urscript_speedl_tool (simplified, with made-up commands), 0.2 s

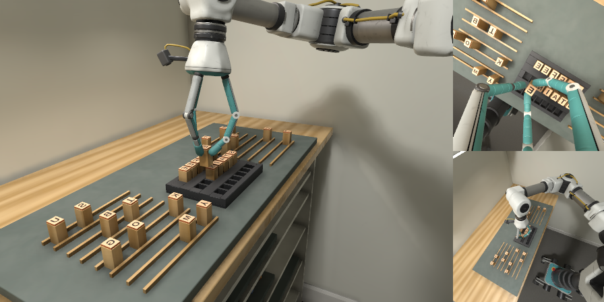R -47 226 589, -8 99 -14, 47 16 87, 17, tips 0 -12 198, 16 7 199, -14 6 199. Base. Camera 339, 0 36 93, 100 1 0

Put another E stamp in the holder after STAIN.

speedl(in_tool([-0.004, 0.007, 0.035, 0.09, 0.08, -0.15]), a=5)
rq_move(252)
set_thumb([0.000, 0.000, 0.000])
set_index([0.000, 0.000, 0.000])
set_middle([0.000, 0.000, 0.000])
set_base([0.000, 0.000, 0.00])
